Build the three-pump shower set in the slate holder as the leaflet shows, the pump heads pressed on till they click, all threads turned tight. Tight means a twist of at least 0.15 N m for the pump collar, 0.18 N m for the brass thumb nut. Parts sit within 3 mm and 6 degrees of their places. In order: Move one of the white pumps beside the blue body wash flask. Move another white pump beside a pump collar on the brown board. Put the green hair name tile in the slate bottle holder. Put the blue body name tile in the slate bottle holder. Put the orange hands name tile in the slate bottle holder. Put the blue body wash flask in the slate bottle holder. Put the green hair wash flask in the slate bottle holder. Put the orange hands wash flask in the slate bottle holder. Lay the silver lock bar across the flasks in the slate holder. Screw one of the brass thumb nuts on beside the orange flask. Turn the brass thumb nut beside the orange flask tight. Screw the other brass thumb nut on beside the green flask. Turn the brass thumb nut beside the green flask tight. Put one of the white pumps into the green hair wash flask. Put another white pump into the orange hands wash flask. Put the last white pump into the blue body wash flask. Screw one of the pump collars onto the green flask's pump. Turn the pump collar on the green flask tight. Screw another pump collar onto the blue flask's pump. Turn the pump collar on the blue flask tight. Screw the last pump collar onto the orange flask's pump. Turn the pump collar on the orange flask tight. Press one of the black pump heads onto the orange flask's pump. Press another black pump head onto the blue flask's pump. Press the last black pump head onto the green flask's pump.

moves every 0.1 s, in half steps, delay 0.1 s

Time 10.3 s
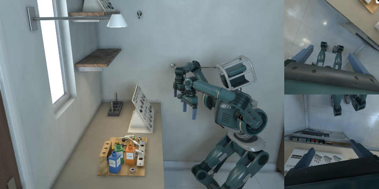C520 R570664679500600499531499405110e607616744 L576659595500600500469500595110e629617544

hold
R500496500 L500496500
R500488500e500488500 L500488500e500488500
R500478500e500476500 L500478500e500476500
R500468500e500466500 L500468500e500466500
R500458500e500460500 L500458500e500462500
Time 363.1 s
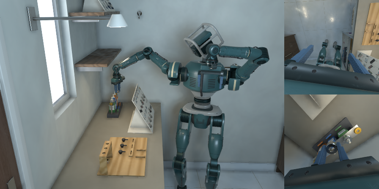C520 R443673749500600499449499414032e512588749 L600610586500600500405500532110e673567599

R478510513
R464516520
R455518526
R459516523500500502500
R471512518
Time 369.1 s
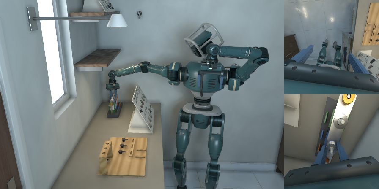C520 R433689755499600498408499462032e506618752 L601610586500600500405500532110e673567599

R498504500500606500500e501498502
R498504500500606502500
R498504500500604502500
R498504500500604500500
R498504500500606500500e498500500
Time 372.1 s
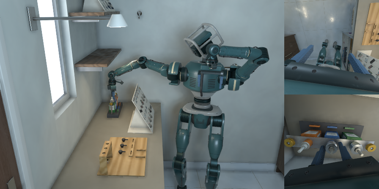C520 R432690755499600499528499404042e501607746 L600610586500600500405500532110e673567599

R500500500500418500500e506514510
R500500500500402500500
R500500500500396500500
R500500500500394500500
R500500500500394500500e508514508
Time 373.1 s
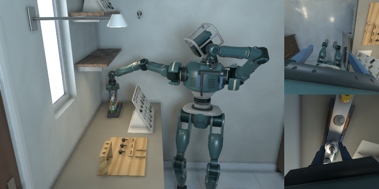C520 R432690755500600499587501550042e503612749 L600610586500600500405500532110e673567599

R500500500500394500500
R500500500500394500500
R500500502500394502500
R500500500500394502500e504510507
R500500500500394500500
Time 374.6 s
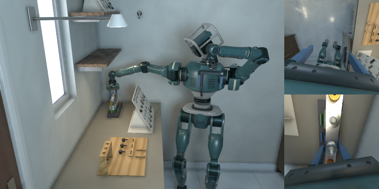C520 R432690755499600498406498467042e506618752 L600610586500600500405500532110e673567599

R500500500500428500494
R500500500500460500500
R500500500500486500494
R500500500500498500494
hold
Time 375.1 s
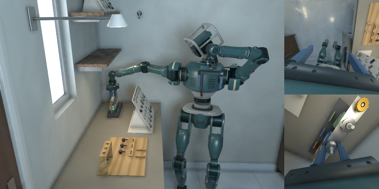C520 R433690755499600498429498430033e506618752 L600610586500600500405500532110e673567599

R498500500500500500494
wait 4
R500500500500528500500e500506502
R500500500500560500500
R500500500500584500500
R498500500500598500500
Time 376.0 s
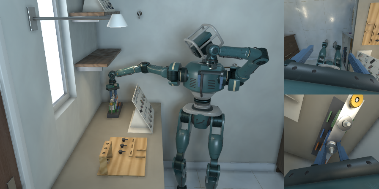C520 R433690755499600498416498446033e506619752 L600610586500600500405500532110e673568599

R498500500500606500500e498496500
R498500500500606500500
R500500500500606500500
R500500500500606500500e500494500
R498500500500608500500
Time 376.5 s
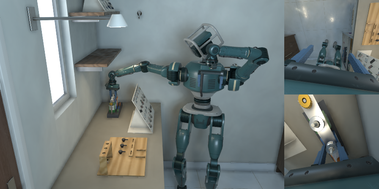C520 R432690755499600499407500537033e505617751 L600610586500600500405500532110e673567599

R499500498500606500500
R499500498500606500500e499496498
R499500498500606502500
R498500500500606502500
R498500500500606500500
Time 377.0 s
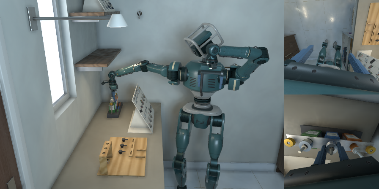C520 R432690755499600499480500598033e505615751 L600610586500600500405500532110e673567599

R499500498500606500500
R499500498500606502500e498496500
R499500498500606502500
R499500498498606500500
R498500500498606500500
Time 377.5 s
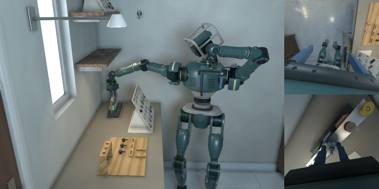C520 R432690755500600500571501571033e504613750 L600610586500600500405500532110e673567599

R498500500500608502500e499492498
R498500500500606500500
R498500500500606500500
R498500500500606500500
R498500500500606500500e499492496
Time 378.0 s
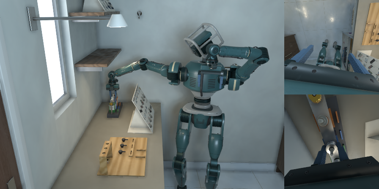C520 R432690755500600499598500480033e503610748 L600610586500600500405500532110e673567599

R498500500500606500500
R498500500500604500500
R498500500500590500500
R498500500500572502510e500496500
R498500500500540502500
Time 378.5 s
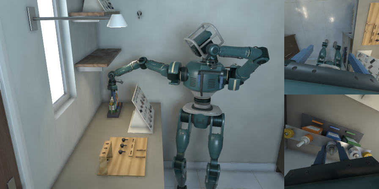C520 R432690755500600499541499409033e501608747 L600610586500600500405500532110e673567599

R500500500500514500500
hold
R502500500500496500500
R502500500500472500500
R500500500500444500500
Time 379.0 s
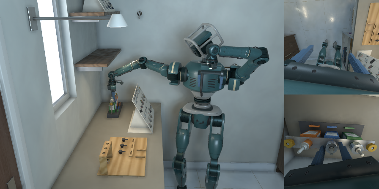C520 R432690755499600498525499403043e502608747 L600610586500600500405500532110e673567599

R500500500500418500500
R500500500500402500500
R500500500500396500500e504514507
R500500502502394500500
R500500500502394500500
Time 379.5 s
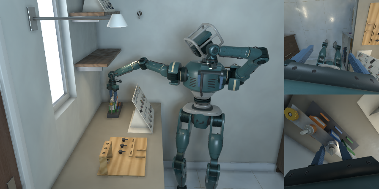C520 R432690755499600498584499446043e502610748 L600610586500600500405500532110e673567599

R500500500500394500500e505512505
R500500500500394500500
R500500500500394500500
R500500500500394500500
R500500500500394500500e505512505
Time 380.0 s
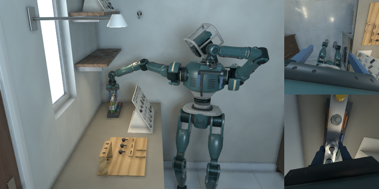C520 R432690755500600499591501541043e504612749 L600610586500600500405500532110e673567599

R500500500502394500500
R500500500500394500500
R500500500500394500500
R500500500500394500500e505512505
R500500500500394500500
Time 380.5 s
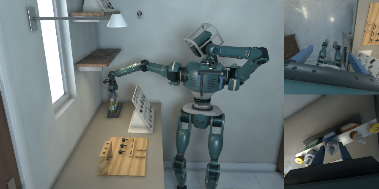C520 R432691755499600499516501599043e504614750 L600610586500600500405500532110e673567599

R500500500500396500500
R500500500500410500500
R500500500500428500494
R500500500500458500500
R500500500500486500494
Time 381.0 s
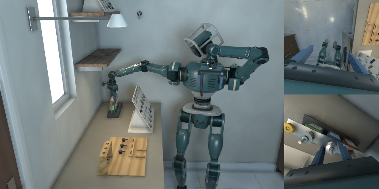C520 R432690755499600499435500576042e505616751 L600610586500600500405500532110e673567599

R500500500500498500494
hold
R500500500500500500494
hold
R500500500500502500494
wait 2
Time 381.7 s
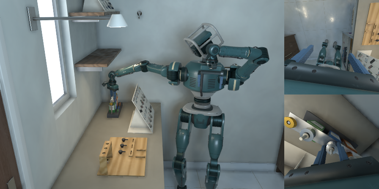C520 R432690755499600499431500572033e505616751 L600610586500600500405500532110e673567599

R500502500500526500500e501508502
R500502500500554500500
R500502500500578500500
R500502500500594500500
R500502500500602500500
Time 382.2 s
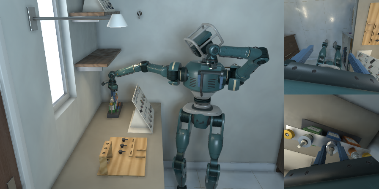C520 R432691755499600499460501591033e505616751 L600610586500600500405500532110e673567599

R500502500500602500500
R500502498500602500500e498500500
R500502498500602500500
R500502498500598500500
R500502498500590500500
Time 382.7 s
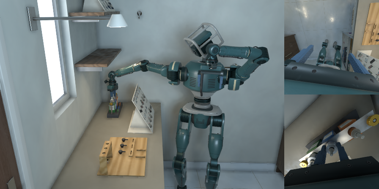C520 R432691755499600499551501586033e504614750 L600610586500600500405500532110e673567599

R500500498500576500500
R499500498500564500500
R499500498500556500500
R499500498500554500500
R499500498500554500500e500498498
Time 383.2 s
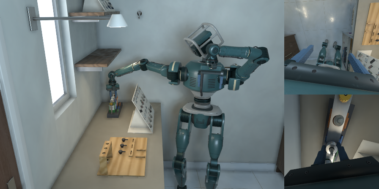C520 R432691755500600499594500534033e503612749 L600610586500600500405500532110e673567599

R499500498500556500500
R498500500500558502500
R498500500500556502500
R498500500500546500500
R498500500500536500500
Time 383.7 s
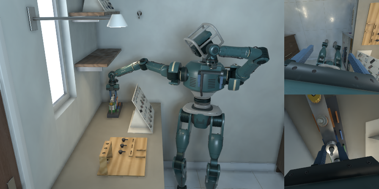C520 R432691755500600499599500484033e503611749 L600610586500600500405500532110e673567599

R498500500498524500500
hold
R500500502
hold
R500500502502502500512
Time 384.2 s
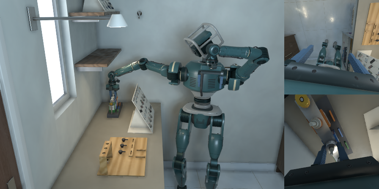C520 R432691755500600498595499468033e502610748 L600610586500600500405500532110e673567599

hold
hold
hold
R500498500
R500490500
R500480500
